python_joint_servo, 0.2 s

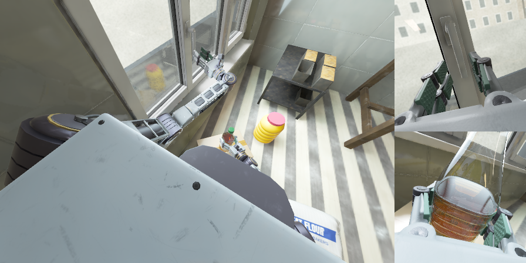R joints 18 2 -41 44 139 -34 45, 577 107 405, 51 84 -17, 85 -52 0, 74. L joints 37 11 -23 66 -82 -88 84, 726 426 822, 28 93 25, 96 -29 1, 44. Torso joints 135. Camera 84 38 1207, 45 29 -84, 53 -85 0
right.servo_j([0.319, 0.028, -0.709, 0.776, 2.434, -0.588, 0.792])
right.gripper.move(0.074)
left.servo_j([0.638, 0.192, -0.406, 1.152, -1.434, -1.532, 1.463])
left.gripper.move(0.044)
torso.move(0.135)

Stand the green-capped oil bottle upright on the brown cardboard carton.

right.servo_j([0.318, 0.025, -0.704, 0.766, 2.435, -0.593, 0.784])
right.gripper.move(0.111)
left.servo_j([0.656, 0.219, -0.386, 1.137, -1.414, -1.495, 1.466])
